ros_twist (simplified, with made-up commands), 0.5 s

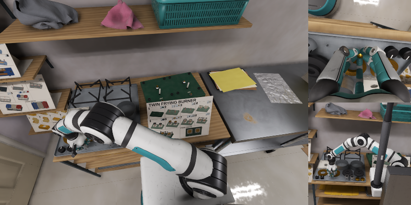R 355 585 52, 0 0 -100, 74 67 0, 12, tips 0 -14 146, 14 -5 146, 9 12 147, -8 11 146, -12 -4 147. Base. Camera 14 181 895, 59 -8 -81, -14 -99 0

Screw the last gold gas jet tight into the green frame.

twist: {linear: {x: 0.000, y: 0.000, z: 0.077}, angular: {x: 0.00, y: 0.00, z: 0.00}}
gripper: {position: 0.000}
thumb: {thumb_x: 0.000, thumb_y: 0.000, thumb_z: 0.000}
index: {index_x: 0.000, index_y: 0.000, index_z: 0.000}
middle: {middle_x: 0.000, middle_y: 0.000, middle_z: 0.000}
ring: {ring_x: 0.000, ring_y: 0.000, ring_z: 0.000}
little: {little_x: 0.000, little_y: 0.000, little_z: 0.000}
cmd_vel: {linear: {x: 0.000, y: 0.000}, angular: {z: 0.000}}
